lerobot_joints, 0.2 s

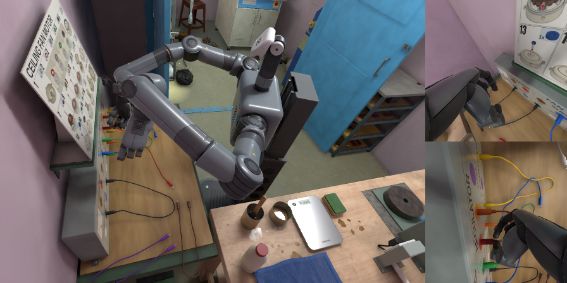R joints 98 28 -98 58 -54 56 -30, 648 136 164, 30 82 -49, -19 -45 -87, 0, tips 17 34 107, 25 54 109, 6 44 71, -13 41 63. L joints 98 102 -72 106 -94 110 -64, 474 369 346, 22 -19 -96, 3 -98 20, 18, tips 17 -22 108, 26 -70 109, 6 -44 75, -13 -40 67. Torso joints 646. Base. Camera 259 825 951, -5 -67 -74, -98 -9 16
{"right_j1.pos": 98.4, "right_j2.pos": 28.0, "right_j3.pos": -98.4, "right_j4.pos": 57.7, "right_j5.pos": -54.1, "right_j6.pos": 55.8, "right_j7.pos": -29.9, "right_grip.pos": 0, "right_thumb_x.pos": 16.6, "right_thumb_y.pos": 33.6, "right_thumb_z.pos": 107.3, "right_index_x.pos": 24.6, "right_index_y.pos": 53.9, "right_index_z.pos": 108.6, "right_middle_x.pos": 5.6, "right_middle_y.pos": 43.9, "right_middle_z.pos": 70.8, "right_ring_x.pos": -13.2, "right_ring_y.pos": 40.6, "right_ring_z.pos": 62.8, "left_j1.pos": 98.1, "left_j2.pos": 102.2, "left_j3.pos": -71.5, "left_j4.pos": 105.7, "left_j5.pos": -94.2, "left_j6.pos": 109.8, "left_j7.pos": -63.7, "left_grip.pos": 19, "left_thumb_x.pos": 17.1, "left_thumb_y.pos": -22.4, "left_thumb_z.pos": 107.5, "left_index_x.pos": 26.1, "left_index_y.pos": -70.0, "left_index_z.pos": 109.4, "left_middle_x.pos": 5.6, "left_middle_y.pos": -43.9, "left_middle_z.pos": 74.8, "left_ring_x.pos": -13.1, "left_ring_y.pos": -40.1, "left_ring_z.pos": 66.8, "t1.pos": 646.1, "forward.pos": 0.0, "left.pos": 0.0, "turn_left.pos": 0.0}

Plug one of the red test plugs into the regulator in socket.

{"right_j1.pos": 98.7, "right_j2.pos": 29.5, "right_j3.pos": -98.4, "right_j4.pos": 59.9, "right_j5.pos": -54.4, "right_j6.pos": 55.5, "right_j7.pos": -29.1, "right_grip.pos": 18, "right_thumb_x.pos": 17.6, "right_thumb_y.pos": 23.2, "right_thumb_z.pos": 107.6, "right_index_x.pos": 26.6, "right_index_y.pos": 69.9, "right_index_z.pos": 108.5, "right_middle_x.pos": 5.6, "right_middle_y.pos": 43.9, "right_middle_z.pos": 74.5, "right_ring_x.pos": -13.3, "right_ring_y.pos": 39.9, "right_ring_z.pos": 66.5, "left_j1.pos": 103.6, "left_j2.pos": 99.7, "left_j3.pos": -77.2, "left_j4.pos": 102.8, "left_j5.pos": -87.2, "left_j6.pos": 113.0, "left_j7.pos": -50.0, "left_grip.pos": 19, "left_thumb_x.pos": 17.2, "left_thumb_y.pos": -22.2, "left_thumb_z.pos": 107.5, "left_index_x.pos": 26.3, "left_index_y.pos": -70.1, "left_index_z.pos": 109.4, "left_middle_x.pos": 5.6, "left_middle_y.pos": -44.0, "left_middle_z.pos": 74.6, "left_ring_x.pos": -13.5, "left_ring_y.pos": -40.1, "left_ring_z.pos": 66.9, "t1.pos": 645.4, "forward.pos": 0.0, "left.pos": 0.0, "turn_left.pos": 0.0}
